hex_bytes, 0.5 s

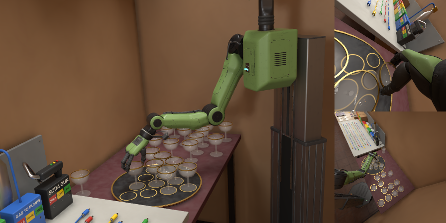R -199 662 1470, -21 95 23, -73 0 -68, 77, tips 15 0 125, 24 91 125, 6 93 125, -10 42 56. Base. Camera 774, -2 28 96, 100 8 0

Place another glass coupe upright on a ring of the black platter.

80F7FE81F8008008001997FC6DF7FA8148AE7FD8058BD80F7FF8037F9800800800
